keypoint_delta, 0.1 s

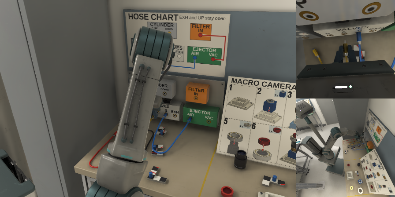R 1 572 1020, 19 89 41, 91 0 -42, 13. Base. Camera 1490, -2 43 90, 100 4 0

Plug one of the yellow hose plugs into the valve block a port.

R504505507511500495488500506 B500500500
